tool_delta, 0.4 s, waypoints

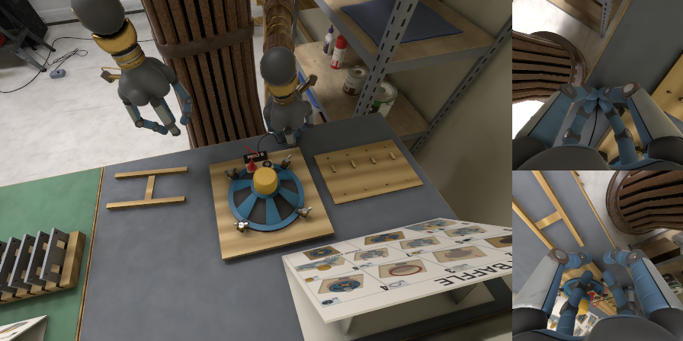R -243 474 474, 17 99 -5, 88 -13 45, 36, tips 0 -28 179, 28 0 179, 0 28 179, -27 0 179. L 89 602 543, 19 97 17, 98 -18 -6, 8, tips 0 14 174, 11 0 174, 2 -14 175, -15 2 175. Base. Camera 621, -3 83 56, 100 4 0

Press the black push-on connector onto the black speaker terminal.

R500500500t500500500i500500500m500500500r500500500 L506506503476513522492t500500500i495500497m498506497r507497497 B500500500
